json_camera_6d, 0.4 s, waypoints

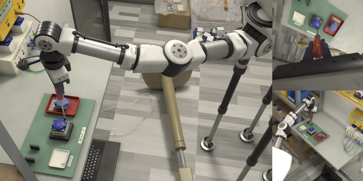R -250 -8 1023, -6 61 79, -50 -70 51, 22. Base. Camera 1066, 0 -61 -79
{"arm": {"position": [-0.250, -0.008, 1.023], "rotation": [-0.864, 0.362, -0.351, -0.500, -0.703, 0.506], "gripper": 0.022}, "base": [0.000, 0.000, 0.000]}

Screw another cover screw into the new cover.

{"arm": {"position": [-0.251, -0.009, 1.024], "rotation": [-0.148, 0.779, -0.609, -0.987, -0.152, 0.046], "gripper": 0.000}, "base": [0.000, 0.000, 0.000]}
